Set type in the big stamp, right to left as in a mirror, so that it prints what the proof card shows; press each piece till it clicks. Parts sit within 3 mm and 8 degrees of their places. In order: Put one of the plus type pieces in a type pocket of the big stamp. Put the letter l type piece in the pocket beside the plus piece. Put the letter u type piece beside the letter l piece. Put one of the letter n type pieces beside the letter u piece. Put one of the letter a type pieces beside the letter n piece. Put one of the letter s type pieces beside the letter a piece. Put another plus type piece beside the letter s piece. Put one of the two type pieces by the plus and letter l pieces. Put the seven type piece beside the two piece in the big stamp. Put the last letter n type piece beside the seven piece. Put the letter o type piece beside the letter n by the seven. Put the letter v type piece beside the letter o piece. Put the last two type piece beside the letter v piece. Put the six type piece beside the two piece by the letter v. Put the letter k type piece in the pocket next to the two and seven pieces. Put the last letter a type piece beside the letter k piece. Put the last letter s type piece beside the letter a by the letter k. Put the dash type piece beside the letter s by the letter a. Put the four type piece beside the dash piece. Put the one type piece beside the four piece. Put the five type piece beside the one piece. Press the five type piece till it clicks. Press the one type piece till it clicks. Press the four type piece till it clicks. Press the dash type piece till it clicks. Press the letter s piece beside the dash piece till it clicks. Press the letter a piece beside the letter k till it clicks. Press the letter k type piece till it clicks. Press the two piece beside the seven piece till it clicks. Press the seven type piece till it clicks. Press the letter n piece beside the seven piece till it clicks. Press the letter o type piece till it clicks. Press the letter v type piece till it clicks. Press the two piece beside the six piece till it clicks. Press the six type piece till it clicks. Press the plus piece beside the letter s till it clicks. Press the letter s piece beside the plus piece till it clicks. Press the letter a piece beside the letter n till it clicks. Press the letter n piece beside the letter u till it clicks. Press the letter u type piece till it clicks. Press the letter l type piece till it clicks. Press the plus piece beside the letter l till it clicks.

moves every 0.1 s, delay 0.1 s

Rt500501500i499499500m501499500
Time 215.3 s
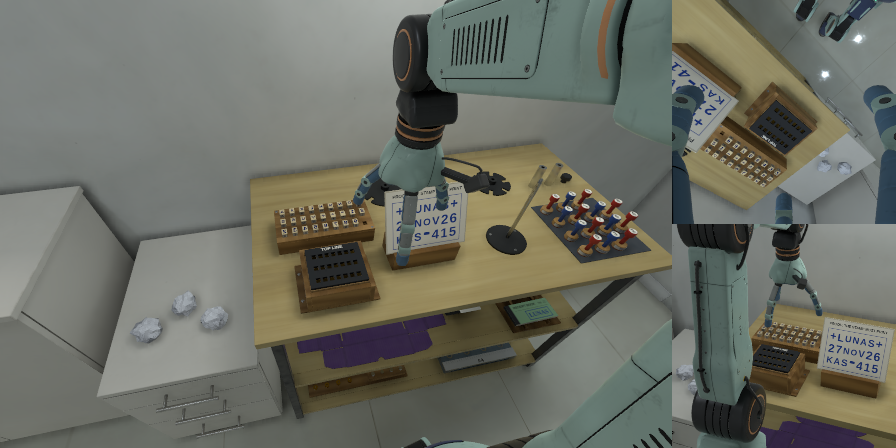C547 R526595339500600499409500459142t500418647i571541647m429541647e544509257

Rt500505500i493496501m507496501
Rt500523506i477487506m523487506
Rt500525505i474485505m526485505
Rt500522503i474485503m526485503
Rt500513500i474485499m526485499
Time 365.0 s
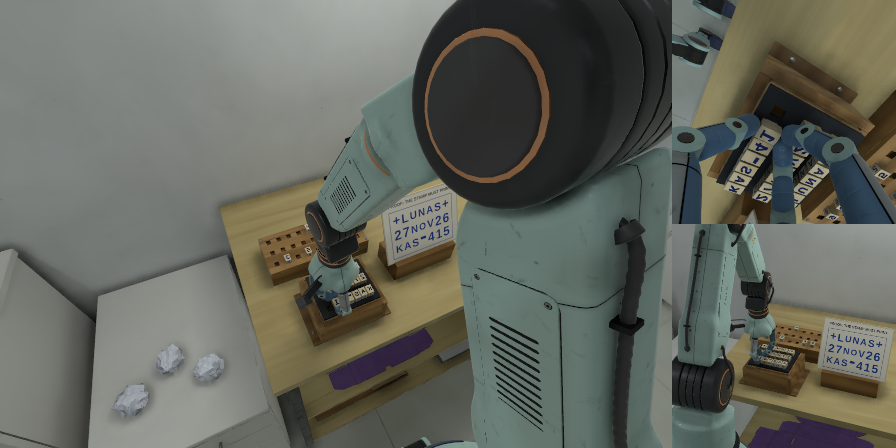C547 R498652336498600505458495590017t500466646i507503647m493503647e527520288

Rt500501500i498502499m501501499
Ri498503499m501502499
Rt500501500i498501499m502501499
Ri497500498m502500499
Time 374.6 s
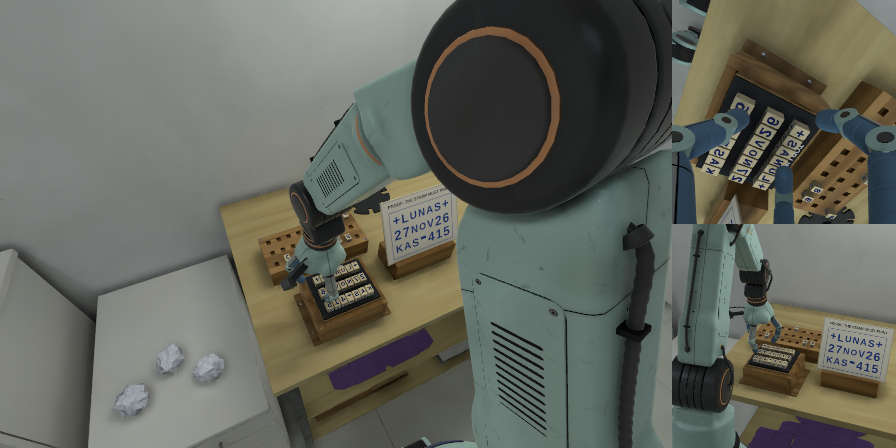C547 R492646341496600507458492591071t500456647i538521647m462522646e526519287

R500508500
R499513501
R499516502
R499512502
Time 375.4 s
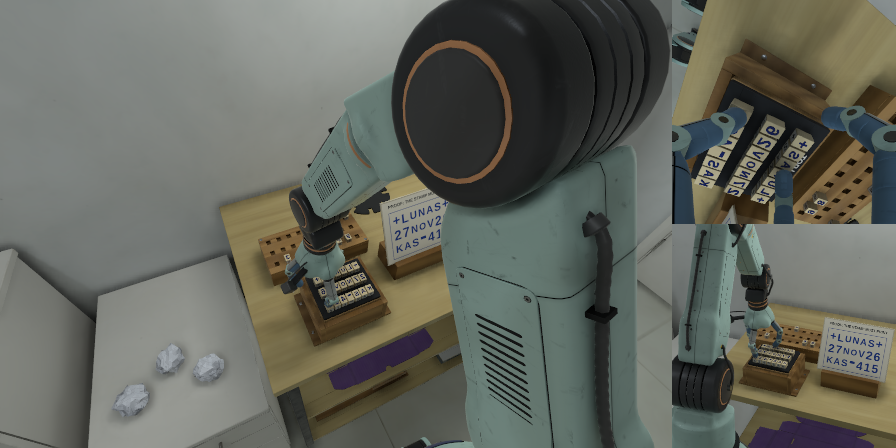C547 R492650341497600505458494591074t500455646i539522647m461522646e525521290

R512496505
R508508505
R502515504t500500499
R499512502
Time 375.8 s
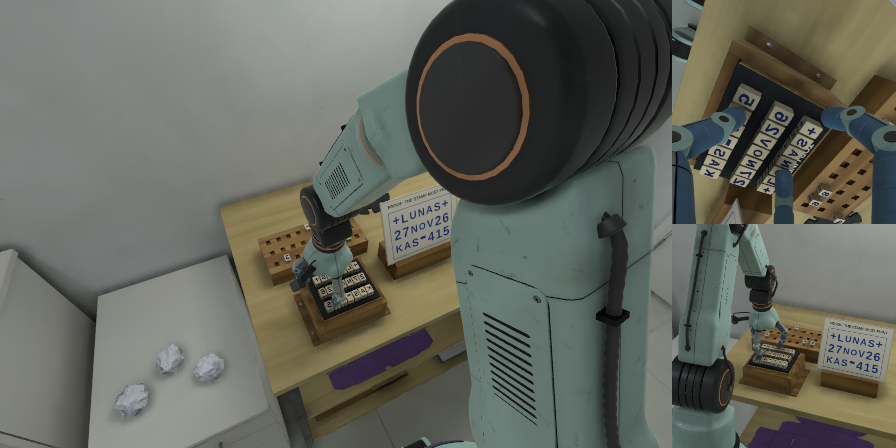C547 R495650343496600506459493591075t500455646i539522647m461522646e526521291

R500510502
R500501501
R502493500t500500502
R508492502
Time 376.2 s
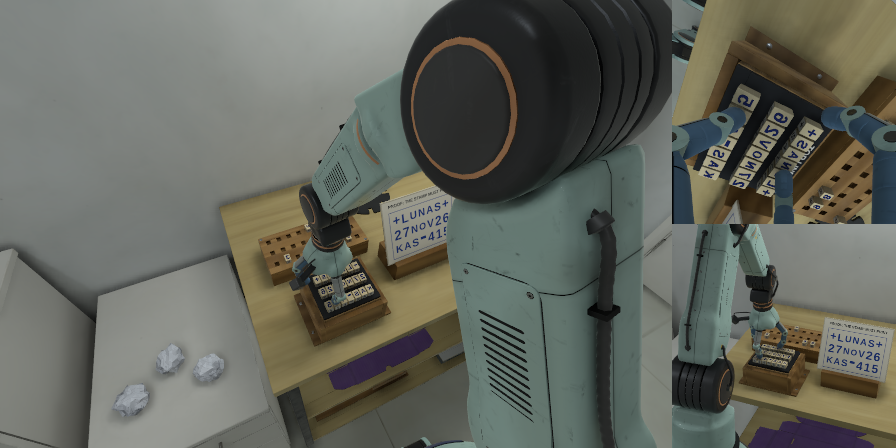C547 R496649343497600506459494591075t500455646i539522647m461522646e527521289

R512496505
R508507505
R502515504
R500512502
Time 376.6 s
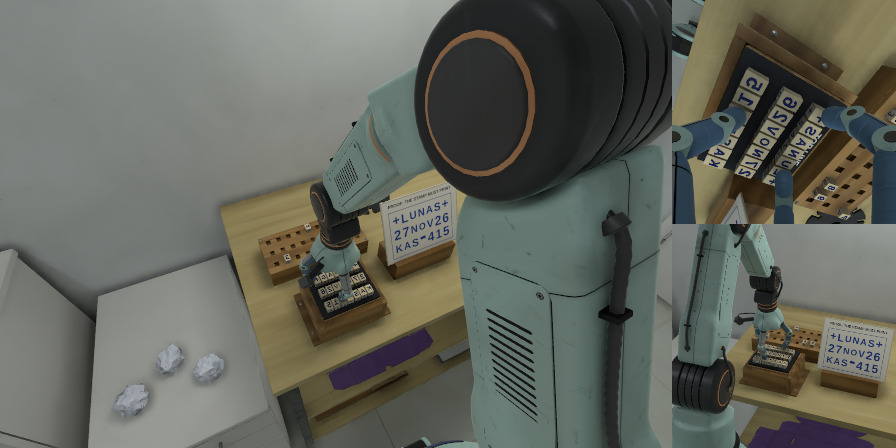C547 R499650344496600506458493591075t500454647i539522647m461522646e527520290

R500510502501500500500
R500501501
R502493500t500500501
R508492502
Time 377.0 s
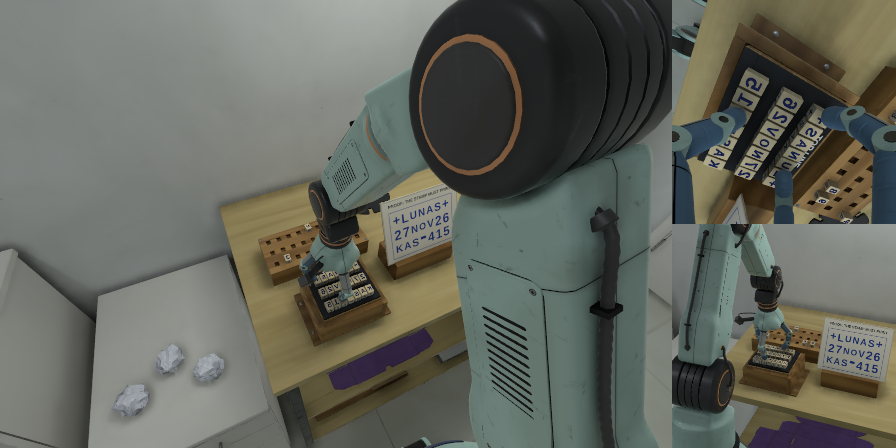C547 R499649344497600505459494591075t500455647i539522647m461522646e528520290

R512497505
R508508506
R502515504
R500512502
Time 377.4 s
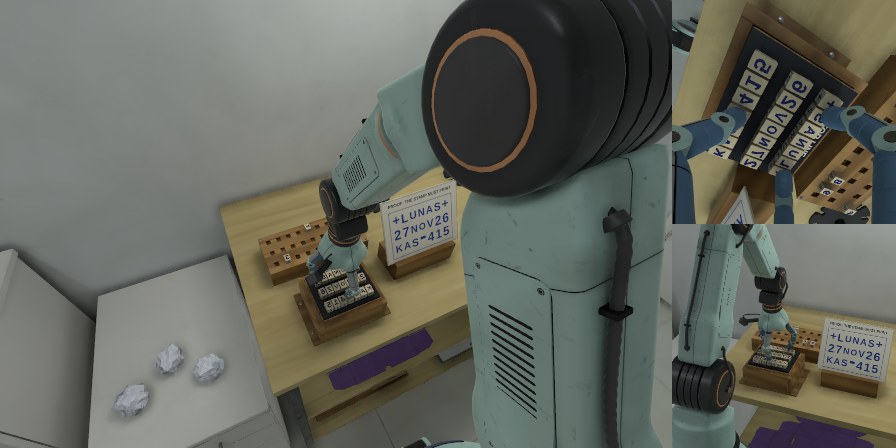C547 R502650346496600506459493591075t500455646i539522647m461522646e529521291

R500509501
R500501500
R502493500
R508492502
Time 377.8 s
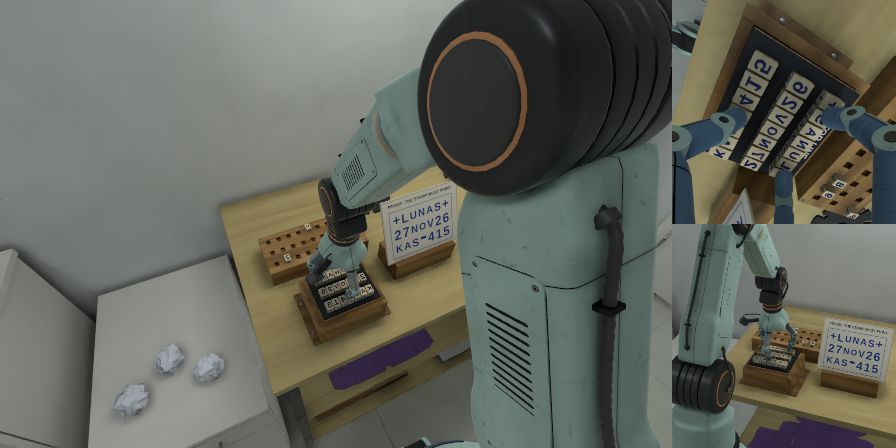C547 R502649346497600505459494591074t500455647i539522647m461522646e528521292

R512497505
R508508505
R502515504
R499512502
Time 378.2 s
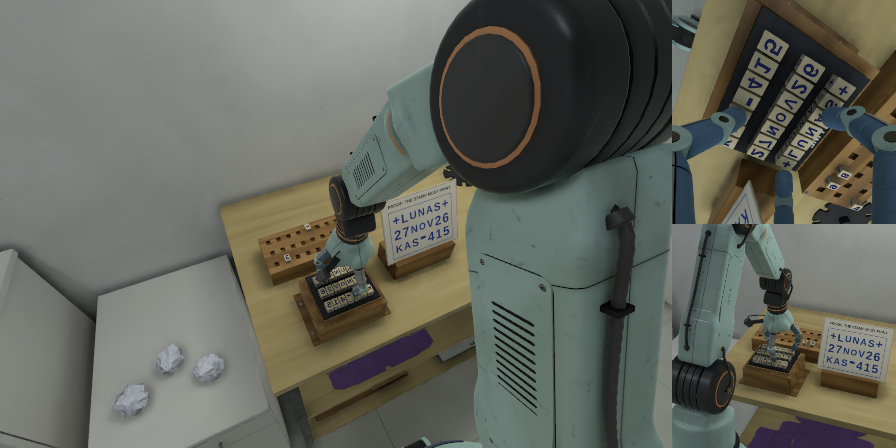C547 R506650348497600506459493591074t500455646i539522647m461522646e530521292

R500509502
R500501501
R502493500
R508492502t500500501
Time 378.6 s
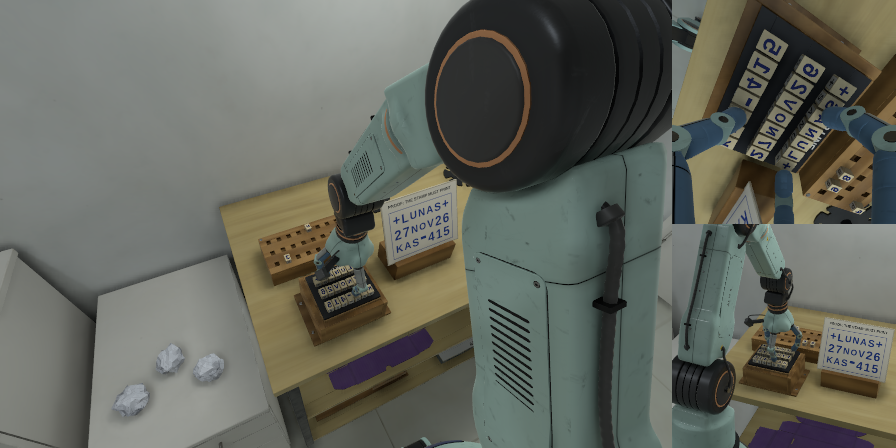C547 R506650348497600505459494591075t500455647i539522647m461522646e530521292

R512497504
R508508505
R502515504
R499512502
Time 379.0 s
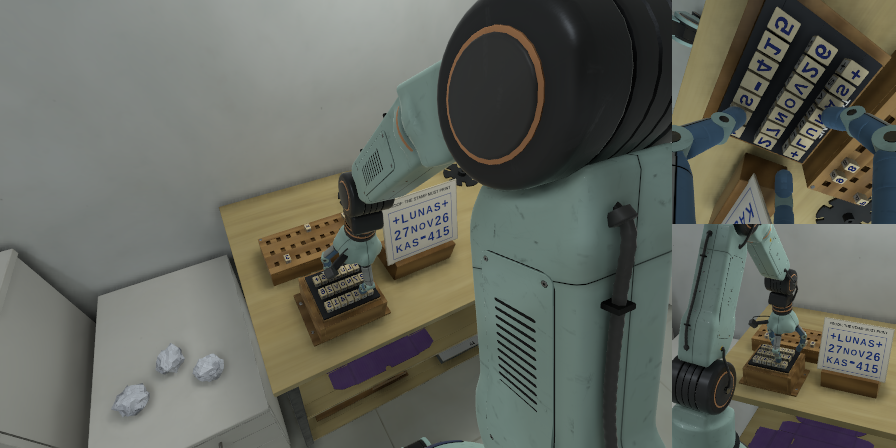C547 R509650349496600506459493591075t500455647i539522647m461522646e531521292

R499510502t500501500
R500502501
R501493500t500500501
R507492502
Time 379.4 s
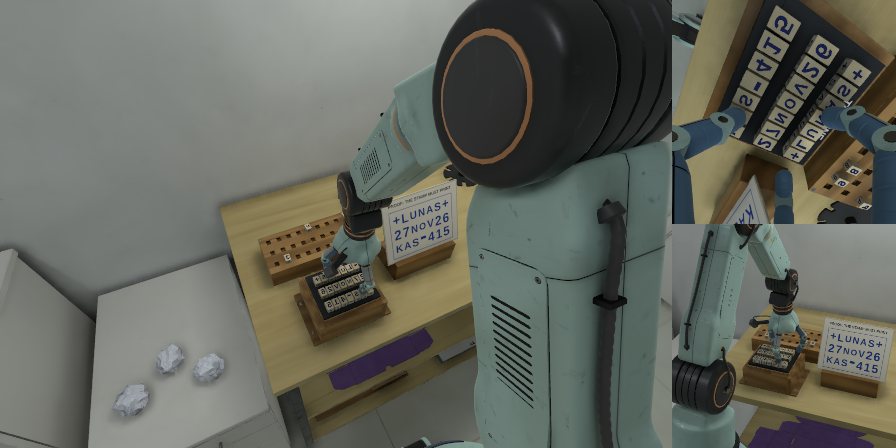C547 R510650349497600505459494591074t500455646i539522647m461522646e531521293

R512497505
R509508505
R502515504
R499512502
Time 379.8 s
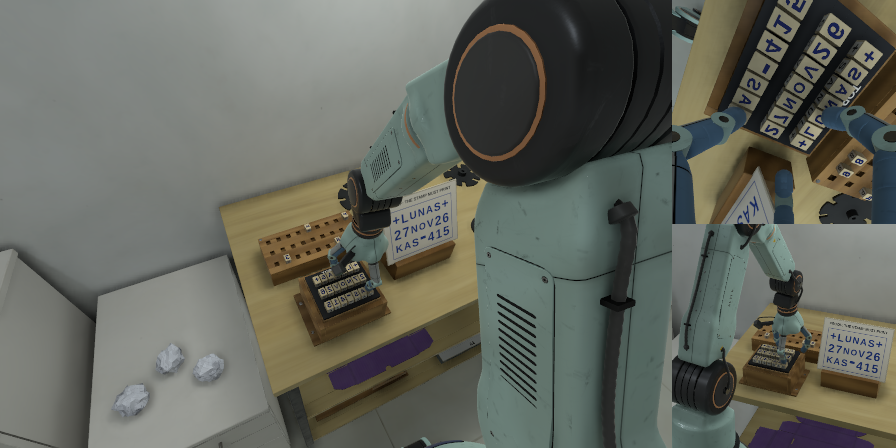C547 R513650351496600506459493591075t500455646i539522647m461522646e532521294

R500509501
R500501500
R500493500
R501492499
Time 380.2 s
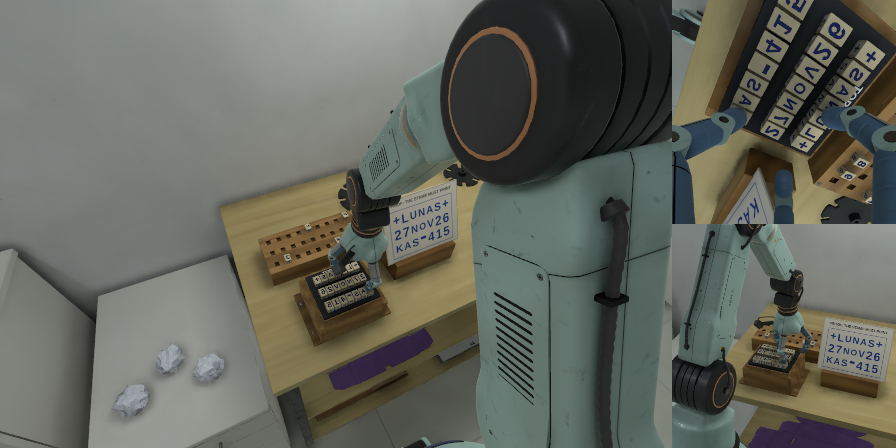C547 R513649351497600505459494591074t500455647i539522647m461522646e532521293

hold
hold
R499500501
hold
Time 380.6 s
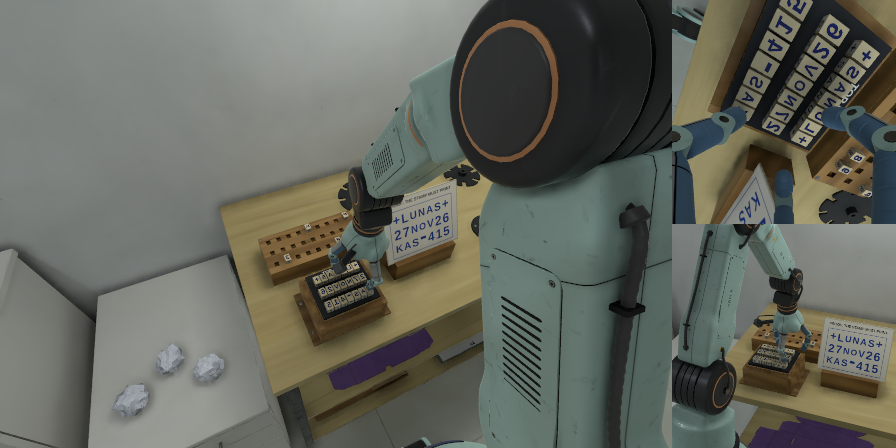C547 R513648351496600507458492591075t500455647i539522647m461522646e533520291

hold
R493500515
R487501527
R490509522
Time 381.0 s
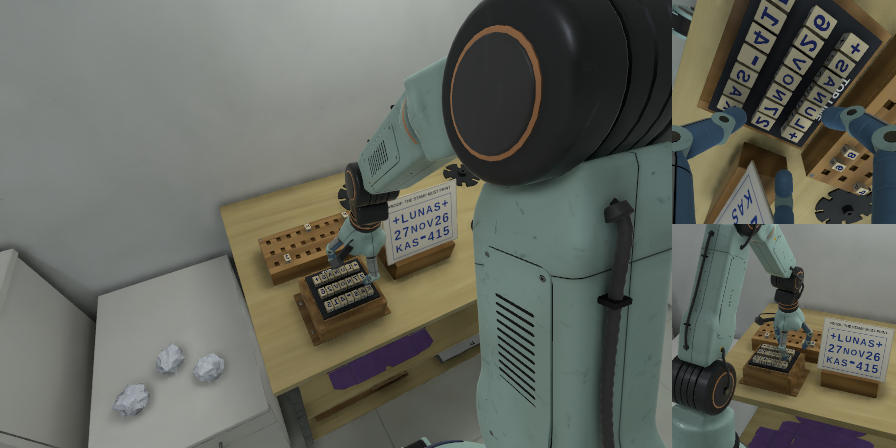C547 R510648357496600507458492591075t500455647i539522647m461522646e531522295

R496516509
R499512502
R500509501
R500501500
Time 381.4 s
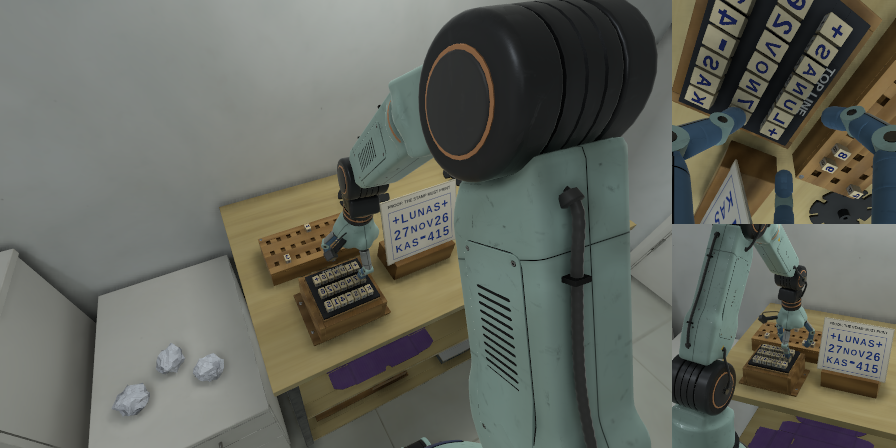C547 R509650359497600505458495591075t500455646i539522647m461522646e530525299

R499493498
R494492495t500501501
R488497493
R490508497
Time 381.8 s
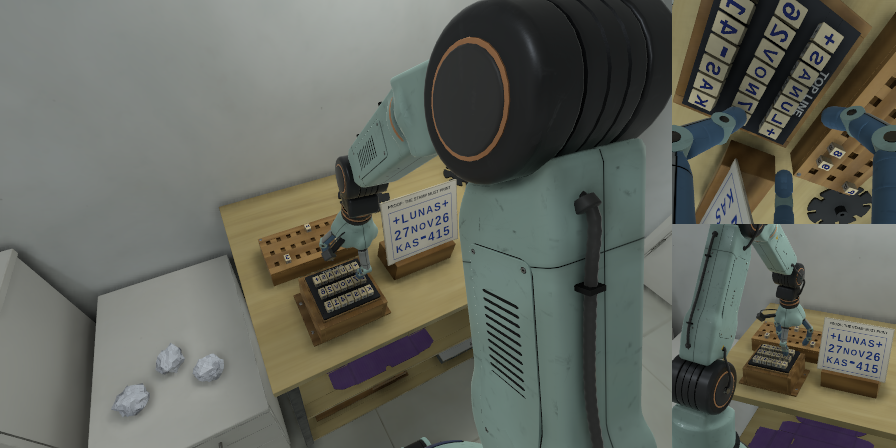C547 R507648358496600506458493591074t500455647i539522647m461522646e530523296

R496515501t500500499
R499512502
hold
R500501501
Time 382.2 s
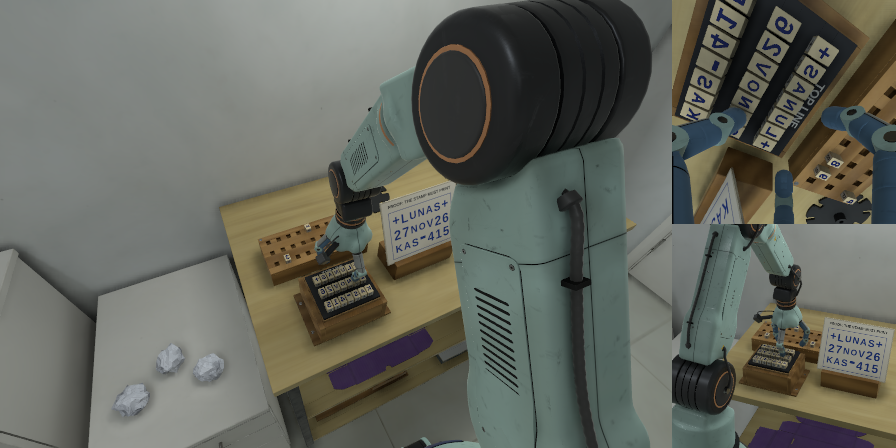C547 R506650358497600505458494591074t500455645i539522647m461522646e528524298

R500493499t500500502
R494492496
R488496494
R490507497
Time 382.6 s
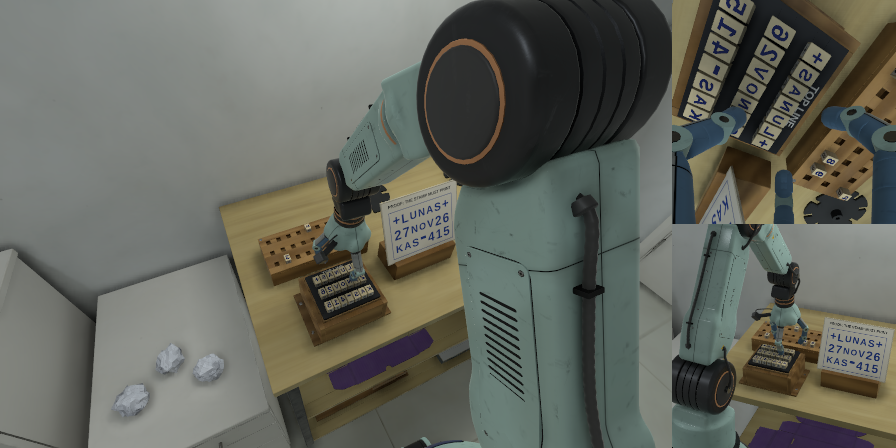C547 R504648356496600506458493591075t500455647i539522647m461522646e529523296

R496515501
R499513502
R500510501
R500501500t500500501
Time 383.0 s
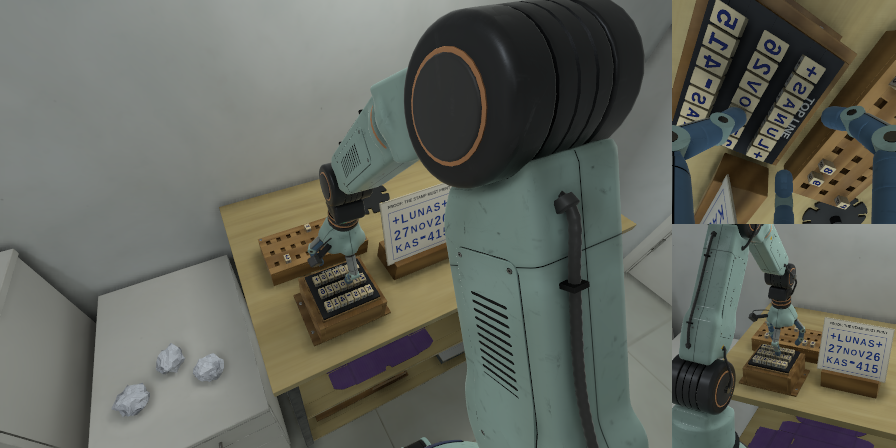C547 R502650356497600505458494591074t500455646i539522647m461522646e527524298

R499493499
R494492496
R489497494
R490508497
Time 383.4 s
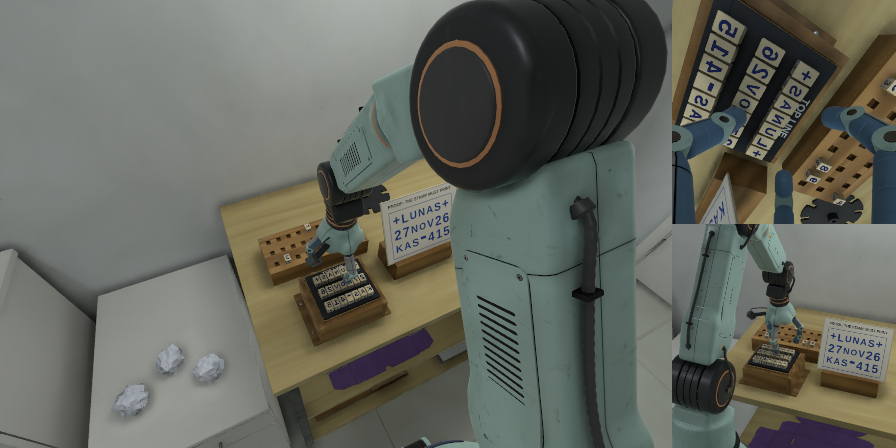C547 R500648354497600507458493591074t500455647i539522647m461522646e527523295

R495515501
R499512502
hold
R500501501
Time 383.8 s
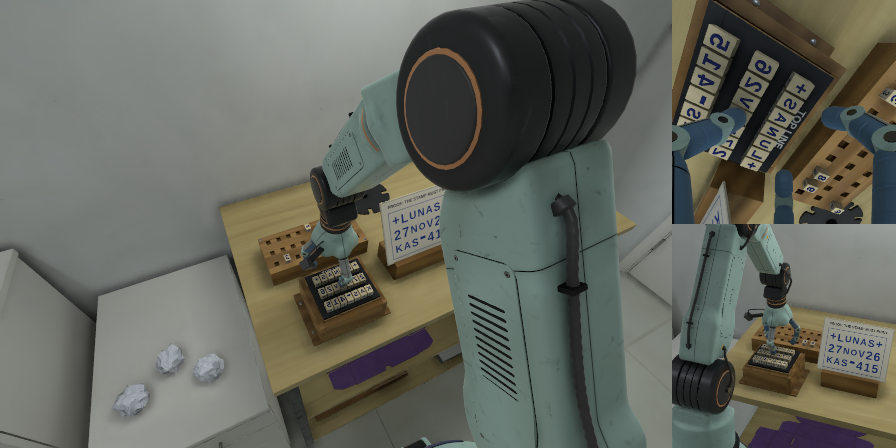C547 R498650354497600505458494591074t500455646i539522647m461522646e526524297

R499493499
R494492496
R489496494
R490508497
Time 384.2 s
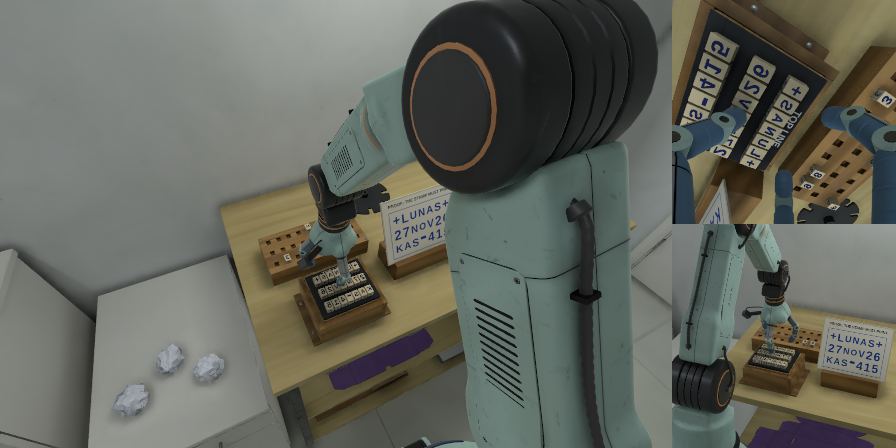C547 R496648352497600507458493591074t500455647i539522647m461522646e526523294

R495516501
R499512502
hold
R500501501
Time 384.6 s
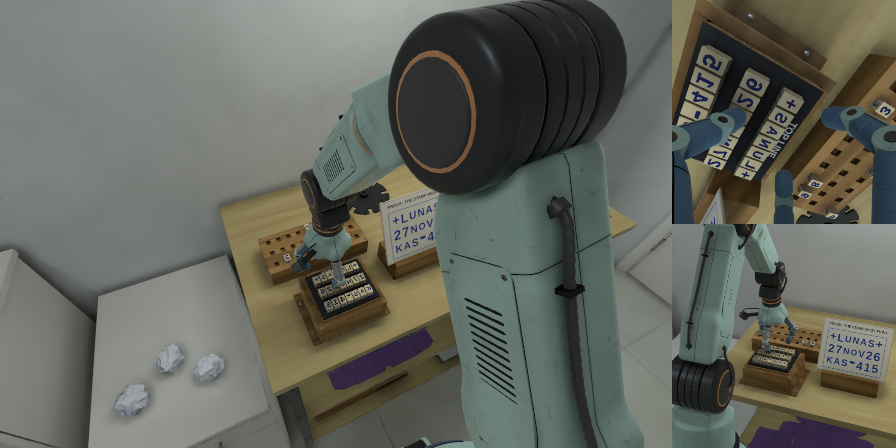C547 R495650353497600505458494591074t500455646i539522647m461522646e524524296

R499493499
R494492496
R489497494
R490508497
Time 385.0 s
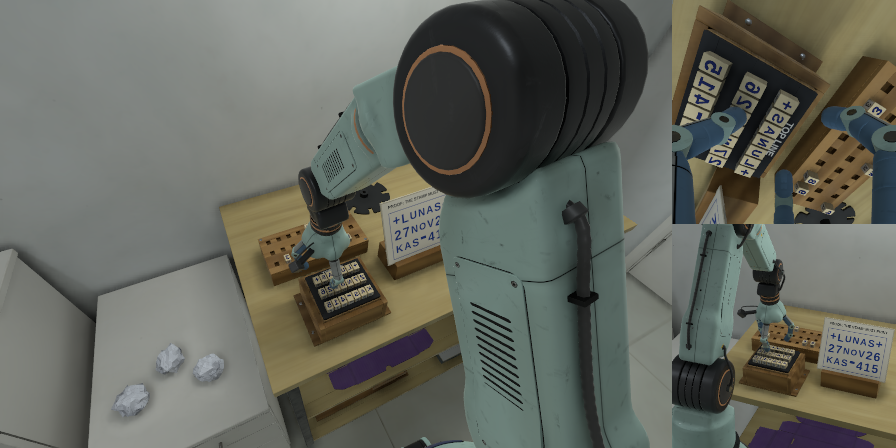C547 R492648351497600507458493591074t500455647i539522647m461522646e524523294

R495515501
R499512502
R499509501
R500501500
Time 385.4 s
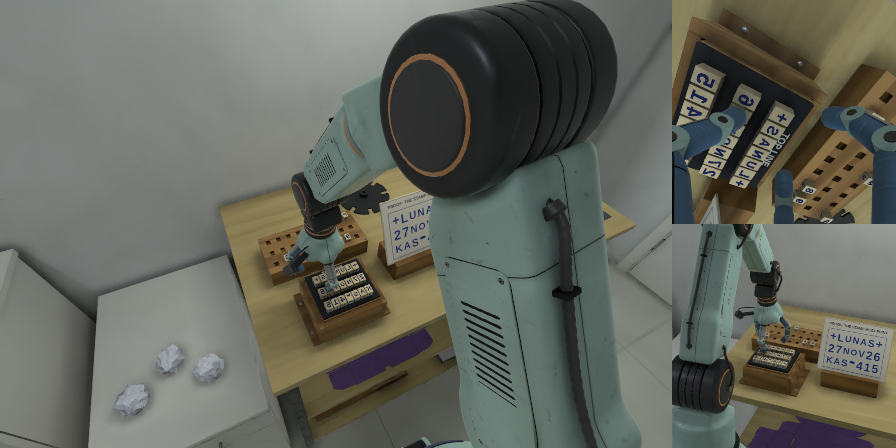C547 R491650351497600505458494591075t500455646i539522647m461522646e523525296

R499493499
R493492496
R488497494
R491508497
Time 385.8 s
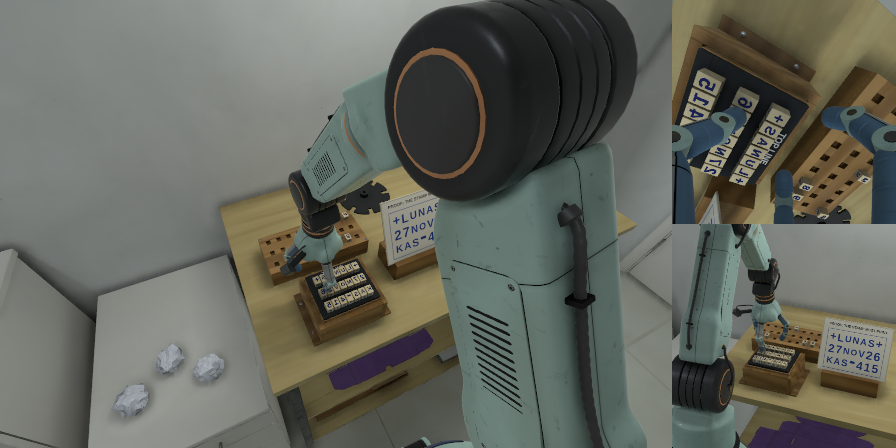C547 R489648349497600507458493591074t500455647i539522647m461522646e524523293

R496515501
R499512502
R499509501
R500501500
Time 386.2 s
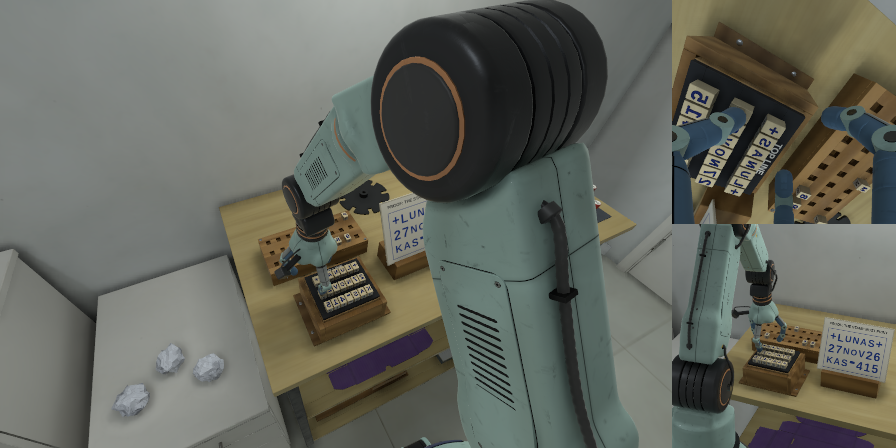C547 R488650349497600505458494591075t500455646i539522647m461522646e521525295

R500493499
R500492499
hold
hold
